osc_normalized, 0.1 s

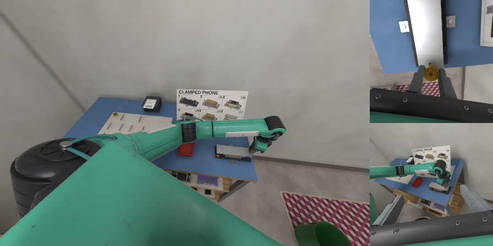R 379 -406 1373, 44 78 -45, 81 -56 -18, 110. L 587 -122 942, 2 1 -100, 99 11 2, 27. Base. Head 30 50. Camera 121 35 1559, 55 32 -77, 50 -87 0

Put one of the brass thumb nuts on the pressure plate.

[0.000, 0.000, 0.000, 0.000, 0.000, 0.000, -1.00, -0.001, 0.002, -0.010, 0.000, 0.000, 0.000, 0.78, 0.000, 0.000, 0.000, 0.000, 0.000]
